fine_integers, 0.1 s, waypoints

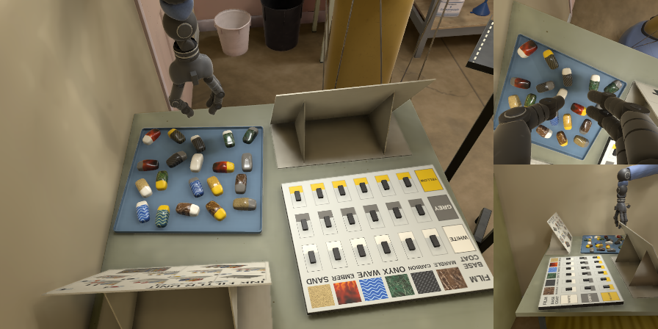R 577 -679 175, -1 1 -100, -29 96 1, 39, tips 0 -31 176, 15 30 178, -15 30 178. Base. Camera 1342 -519 886, -61 -4 -79, 2 100 -6
57713,-67943,17531,4662,-30989,-169,3858,0,-3135,17628,1517,2973,17756,-1517,2973,17756,0,0,0

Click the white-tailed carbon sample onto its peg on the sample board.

56960,-69364,12307,4828,-31000,-78,3900,0,-3163,17635,1517,3005,17765,-1517,3005,17765,0,12,0
